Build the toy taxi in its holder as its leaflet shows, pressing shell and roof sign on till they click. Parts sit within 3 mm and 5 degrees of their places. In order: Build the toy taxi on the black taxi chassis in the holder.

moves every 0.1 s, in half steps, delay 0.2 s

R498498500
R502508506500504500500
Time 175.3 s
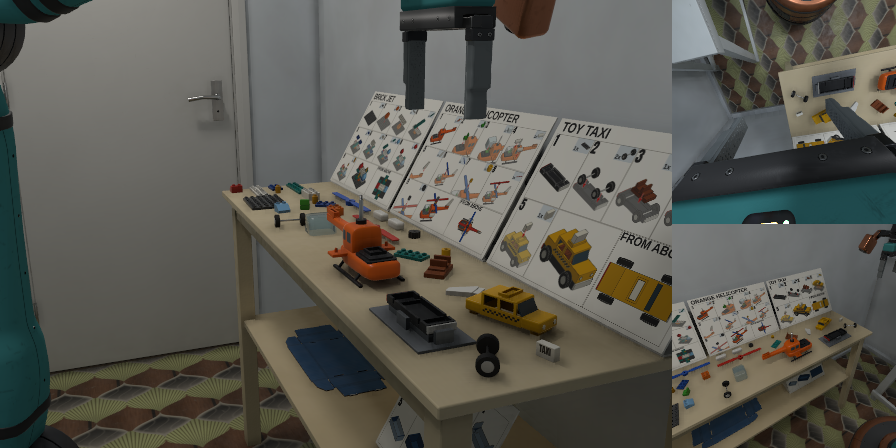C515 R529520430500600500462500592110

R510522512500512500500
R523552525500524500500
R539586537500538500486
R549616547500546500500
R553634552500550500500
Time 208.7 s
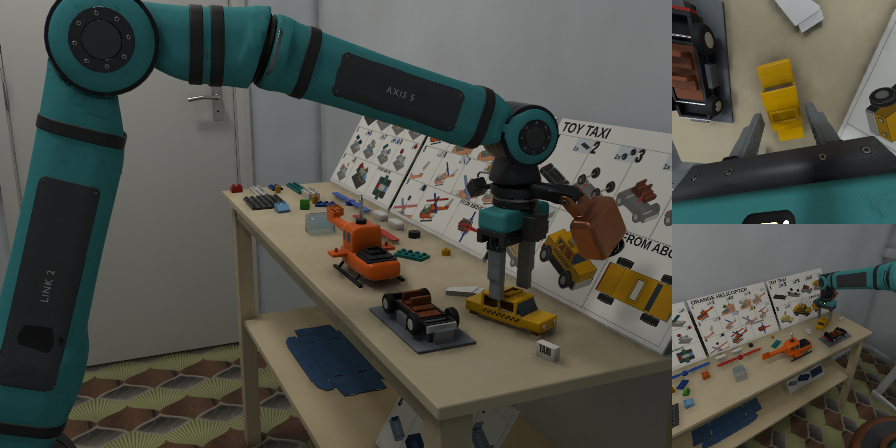C515 R564594486500600500575500567058

hold
hold
hold
R498498500500500498478
hold
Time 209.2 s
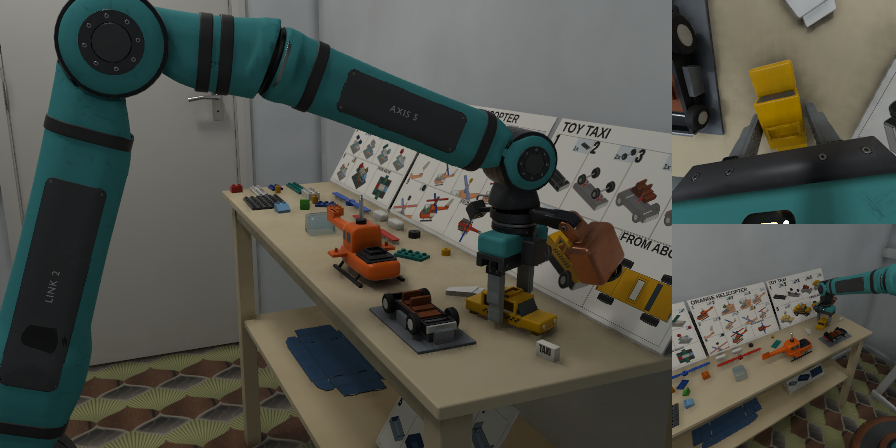C515 R564600486500600500575500567058

hold
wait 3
R498480500
R494460500498502500500
R474430497498508502500
R444414494496516506500
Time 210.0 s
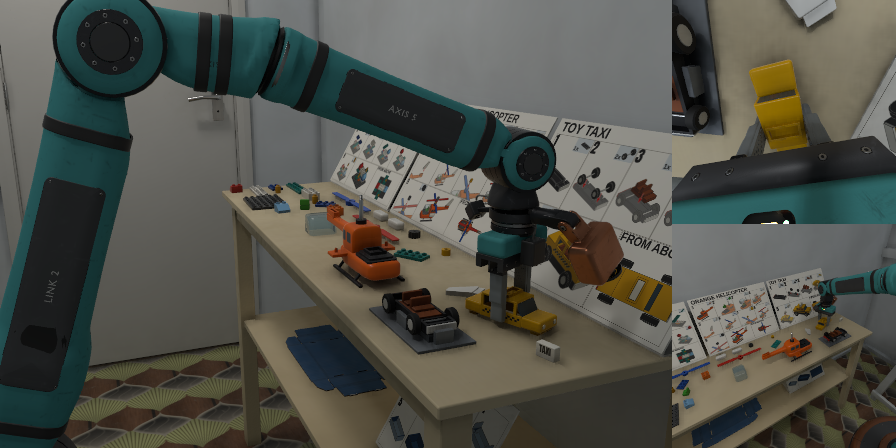C515 R564599486501600500575499567045

R406414489494528508500
R376428486490538510500
R360456486488544510500
R362478486488542512500
R386502489490534510500
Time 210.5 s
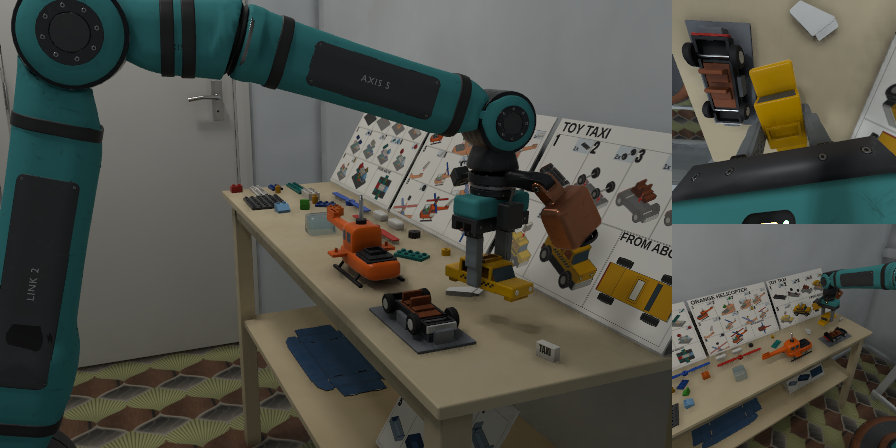C515 R550584484497600497584505553045

R416514490492526508500
R450518495
R476512497
R490506500
hold
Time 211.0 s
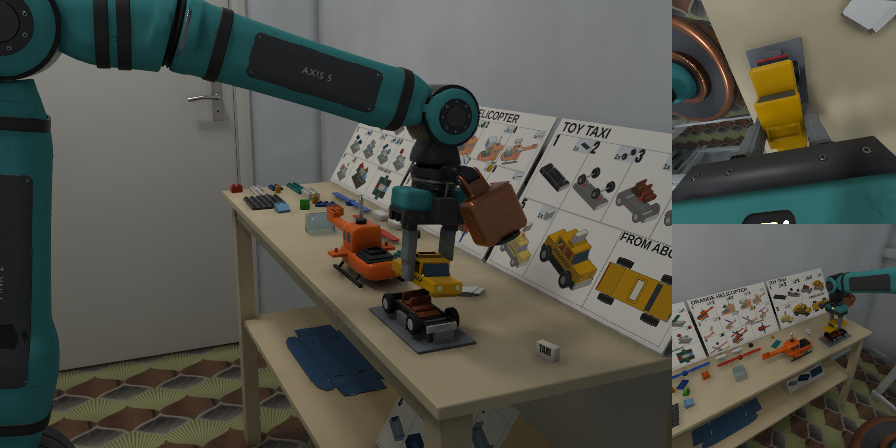C515 R531585482491599492593512535045

hold
hold
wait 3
R500506498
R500516496
R500526496
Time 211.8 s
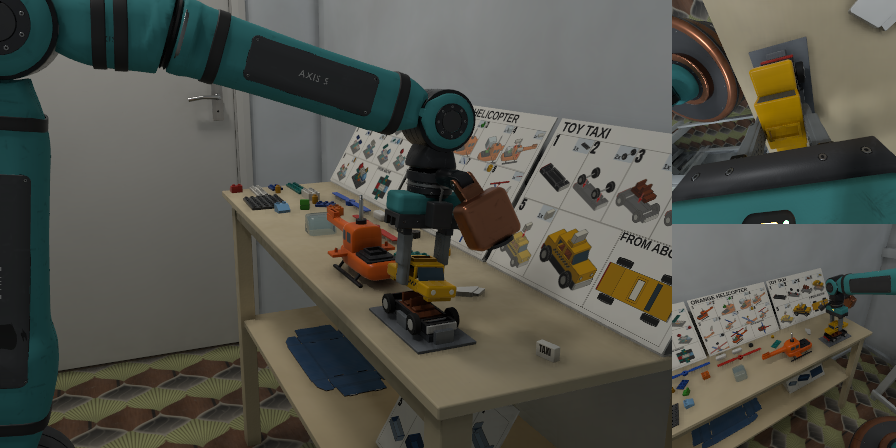C515 R530586482490599492593512534045

R498528498
R498524500
R498518500
R498510502
R496504502502500500500
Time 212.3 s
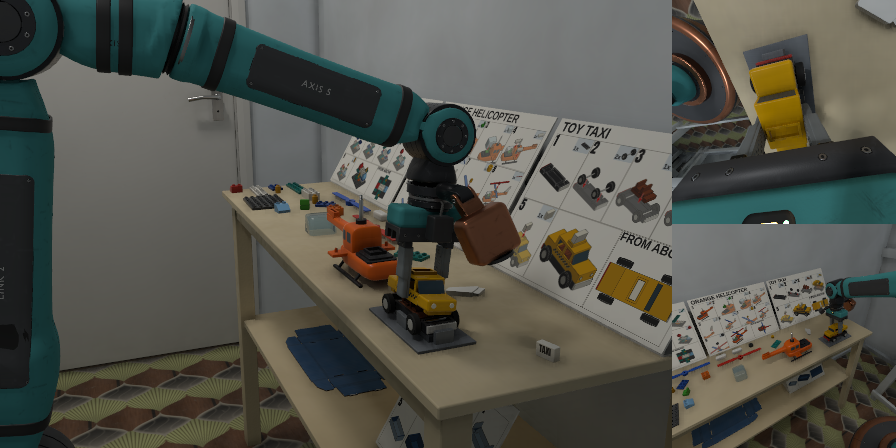C515 R531591482490599492593512534045

R496502502506502500500
R498502500508502502500
R500502500508502502500
R502500500506500500500
R500500500506500488500
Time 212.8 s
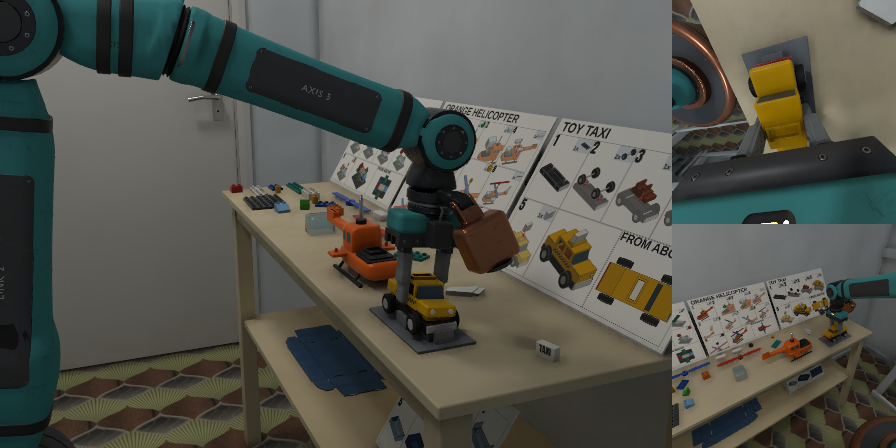C515 R530593482489599495593512534045

R498500498509500476500
R496500498509500476500
hold
hold
hold
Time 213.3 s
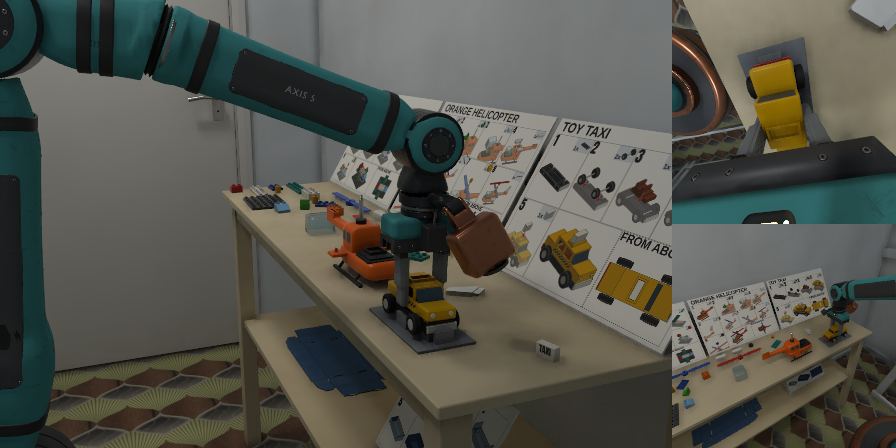C515 R530593482500600500594500534045

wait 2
R498502500
R498508500
R498512500
R498512500
R498512500
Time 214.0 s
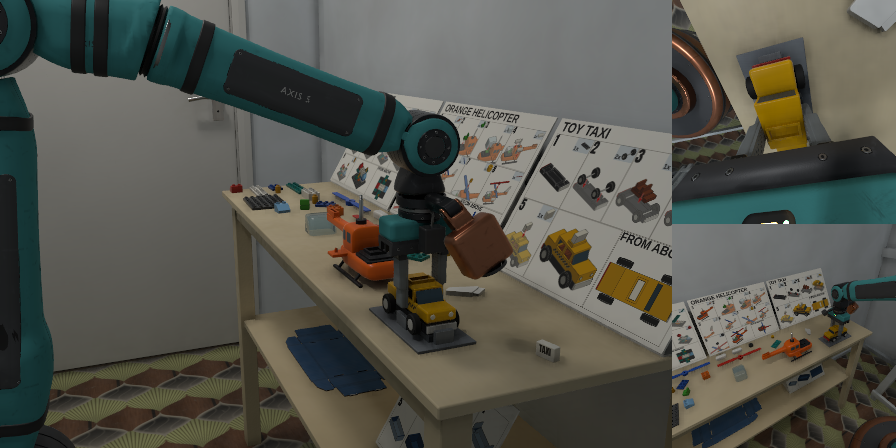C515 R530594482501600501594499534045

hold
hold
R498500500
R498490500
hold
R498488500
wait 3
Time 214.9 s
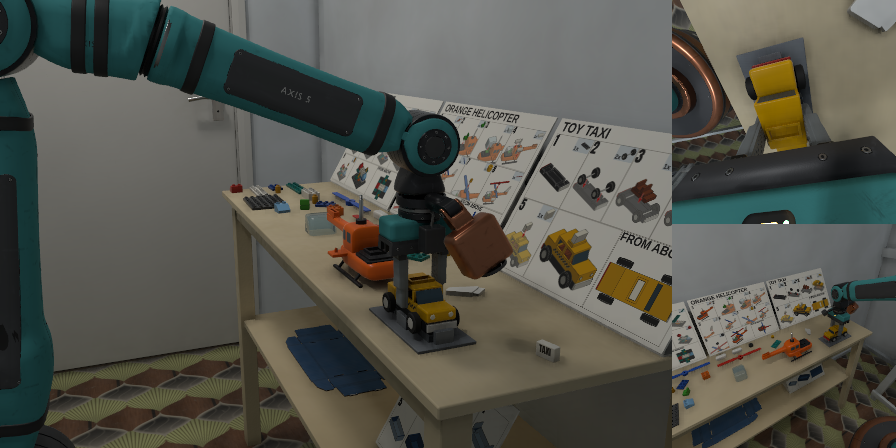C515 R530593482501600501594499534045

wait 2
R498502500
R498506500
hold
R498502500500500500514
R498498500500500500513
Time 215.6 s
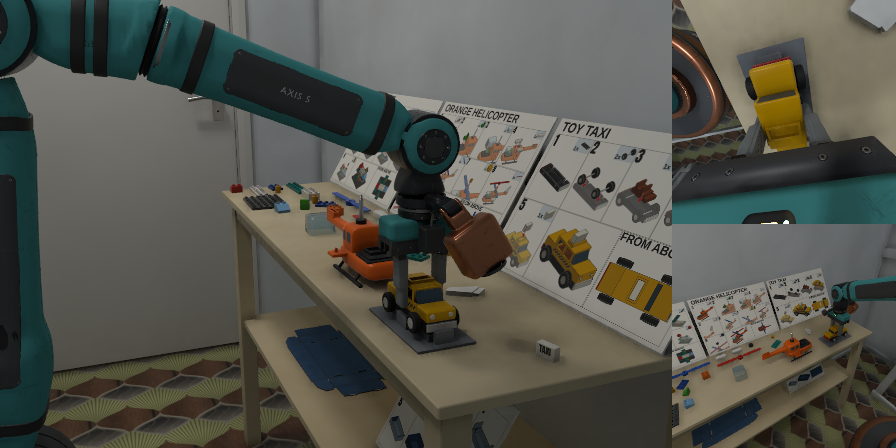C515 R530594482500600501594499534045

hold
hold
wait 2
R498476500
R500452498
R506430494500498500500
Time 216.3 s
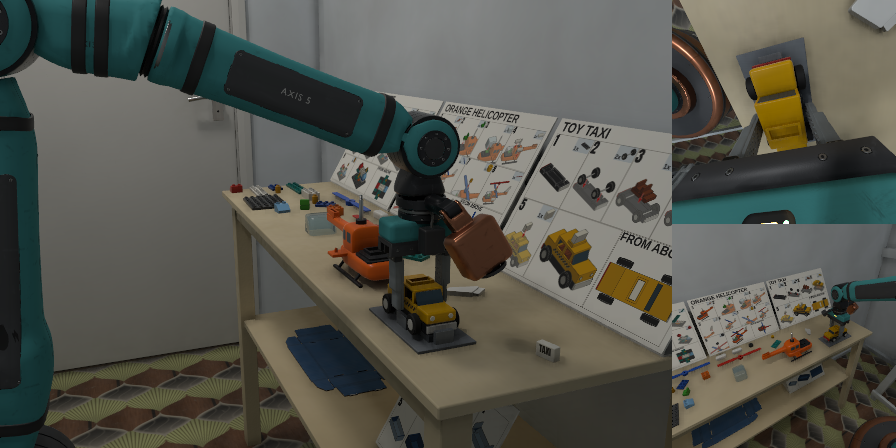C515 R530594482500600501594500534058

R520424485500496500500
R555440460500490500500
R592464435500482500466
R623492414500478500500
R637510404500474500500
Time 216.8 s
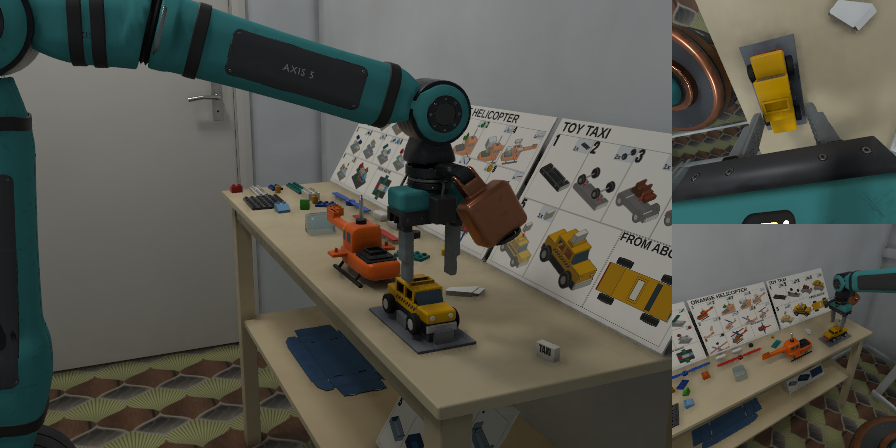C515 R537581477500600501592499539052

R637526402498474500500
R629538406498476500500
R604548423498480498500
R574550444500486498500
R541538469
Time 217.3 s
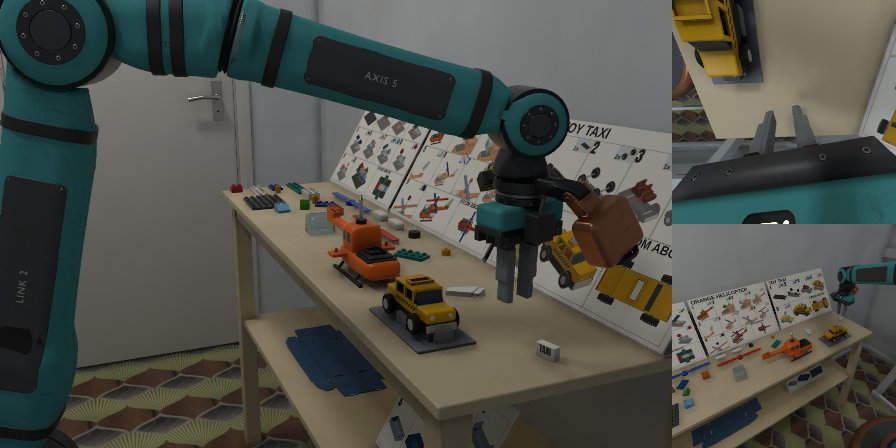C515 R564586459499600501584500554024

R516524486
hold
hold
hold
hold
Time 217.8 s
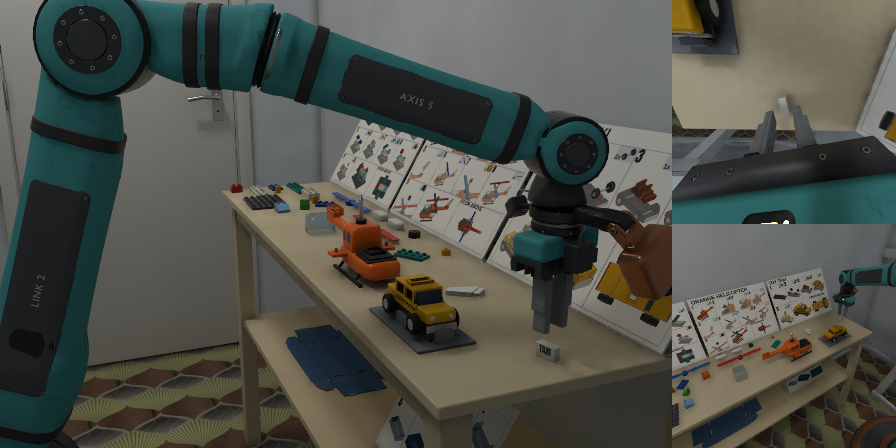C515 R569592454500600501582499557024

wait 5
R498496502
R498496504
hold
R498498502
hold
hold
hold
hold
